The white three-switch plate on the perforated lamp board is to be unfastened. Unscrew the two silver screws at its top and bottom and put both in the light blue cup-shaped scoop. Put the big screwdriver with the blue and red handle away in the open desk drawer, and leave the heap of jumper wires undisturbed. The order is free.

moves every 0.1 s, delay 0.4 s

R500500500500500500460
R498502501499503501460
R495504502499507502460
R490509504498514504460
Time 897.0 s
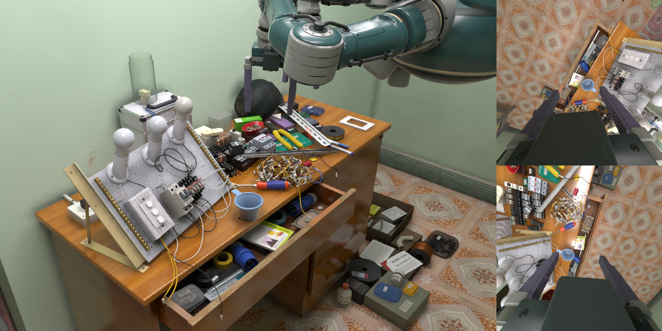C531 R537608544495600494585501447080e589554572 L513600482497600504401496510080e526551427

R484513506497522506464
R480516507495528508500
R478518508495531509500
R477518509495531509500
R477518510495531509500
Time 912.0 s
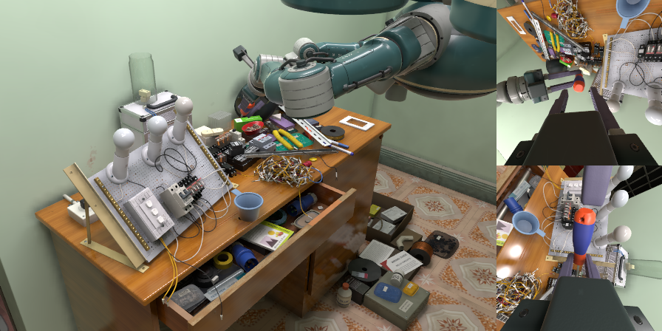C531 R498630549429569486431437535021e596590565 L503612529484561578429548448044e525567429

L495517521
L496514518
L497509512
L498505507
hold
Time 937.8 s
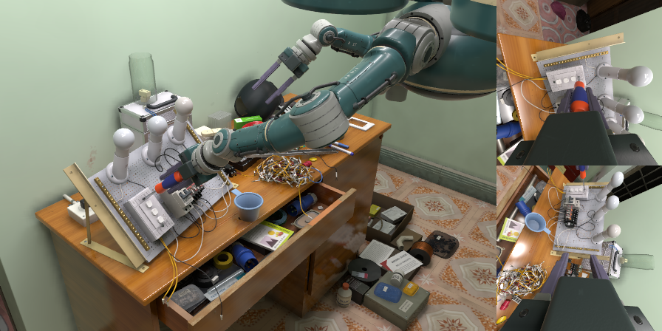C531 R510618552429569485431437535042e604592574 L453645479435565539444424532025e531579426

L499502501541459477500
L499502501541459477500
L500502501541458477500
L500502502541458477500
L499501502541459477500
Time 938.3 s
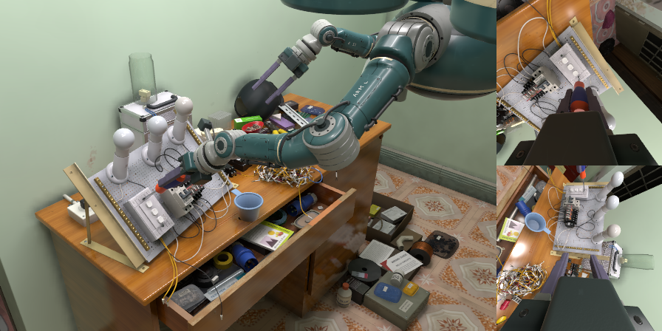C531 R510618552429569486431437535042e604592574 L454645479433564538431466436025e538590427

L499501501541459477500
L499501502541459477500
L499501502542459477500
L499501502542459477500
L498500502542459477500
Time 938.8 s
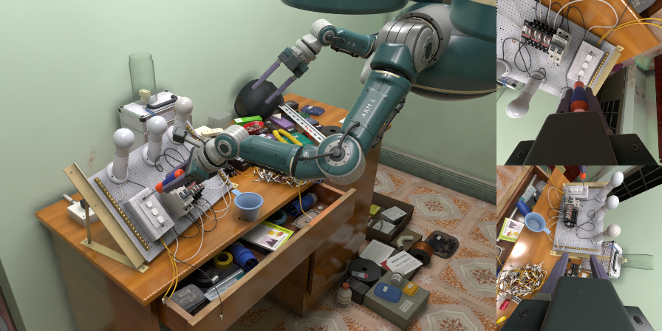C531 R510618552429569486431437535042e604592574 L454645479433565536496544411025e545603436

L498500502542459477500
L498500501541459478500
L498500501542459477500
L498500501542459477500e496499521
L498500501542459478500e497498511
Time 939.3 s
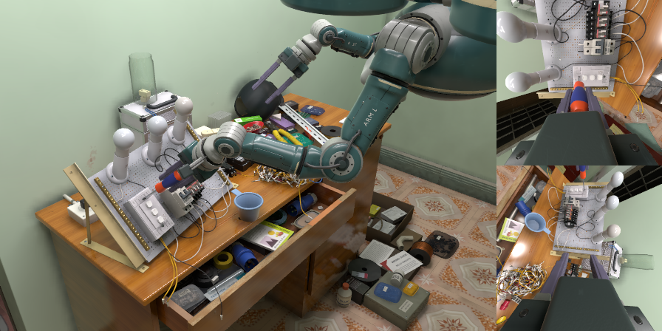C531 R510618552429569486431437535042e604592574 L453644479435567535566573484025e547611451

L498500501541459478500
L498500500538461479500
L498500501525475486500
L498500501511490495500
hold
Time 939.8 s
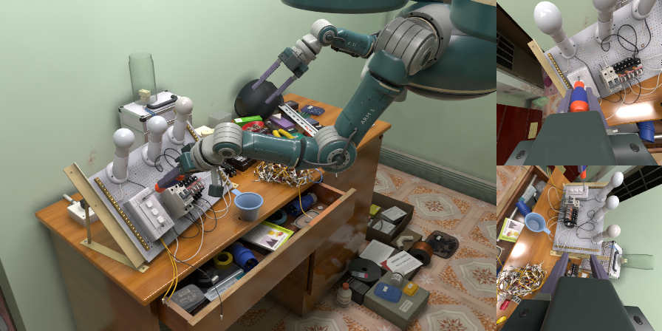C531 R510618552429569485431437535042e604592574 L453644479436567538564519574025e546612462

L498500501
hold
L500499500
L503497499
L504496498491508505500
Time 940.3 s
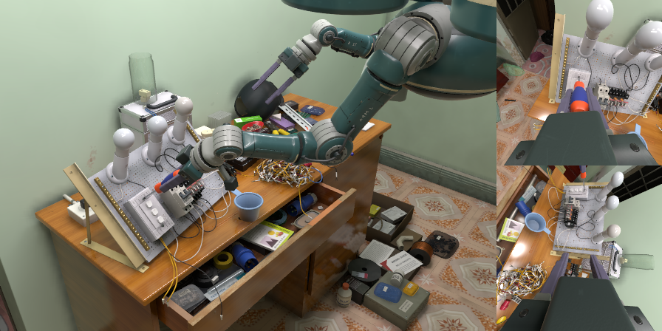C531 R510618552429569485431437535042e604592574 L453644479437567539532477592025e545611468

L503498498476524514500
L500499499464536521500
L500499500460541523500
L500499501459541523500
L500500500459541523500
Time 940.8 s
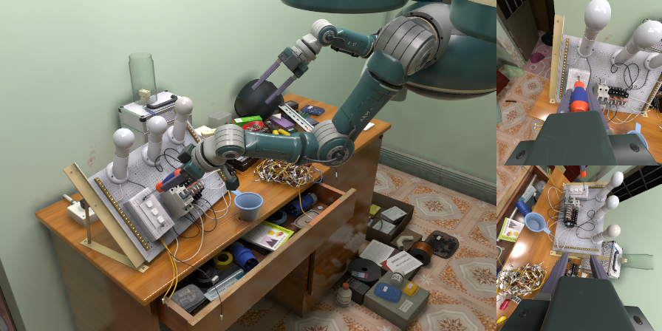C531 R510618552429569486431437535042e604592574 L454644478436567538537482591025e546611467

L500500500459541523500
L500499500460541523500
L500499500460541522500
L500500500460541523500
L500500500460541523500e494482470
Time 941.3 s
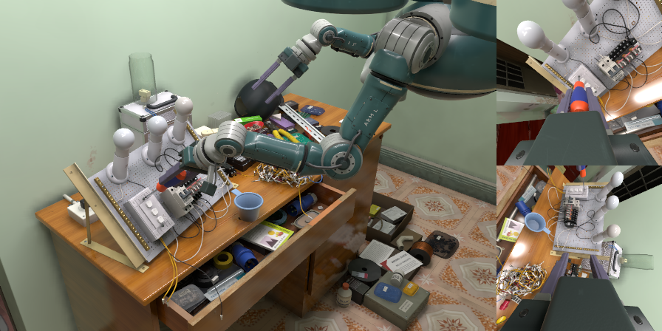C531 R510618552429569485431437535042e604592574 L454643478436567536576555534025e548611453

L501500500459541523500
L500499500460540523500
L500500501460540522500
L500500500459541523500
L500500500459541523500
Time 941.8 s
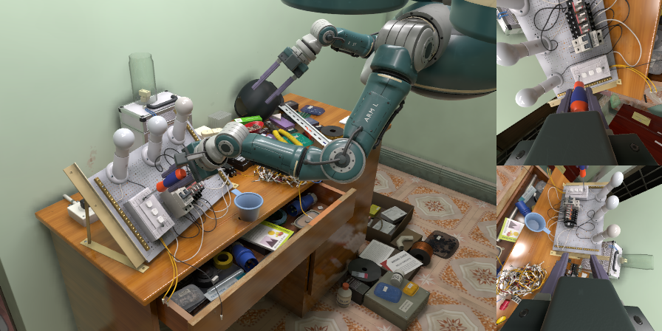C531 R510618552429569485431437535042e604592574 L454643478434566536536570438025e546605438

L500500500460541522500
L500500499460541522500
L500499499460541523500
L500499500459541523500
L500500500460540522500
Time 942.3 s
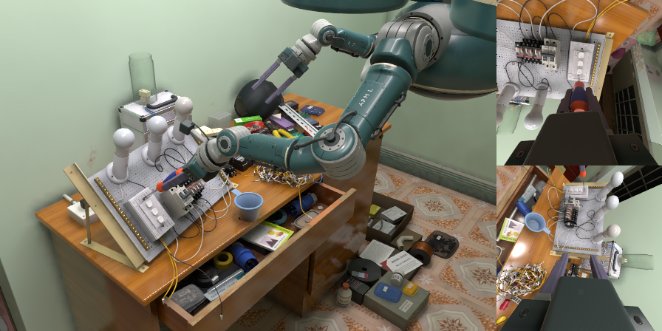C531 R510618552429569485431437535042e604592574 L455643479433564536457506410025e541593428

L500500499459541523500
L500500499460541522500
L500499500459541522500
L499499500459540523500
L500500500460540523500
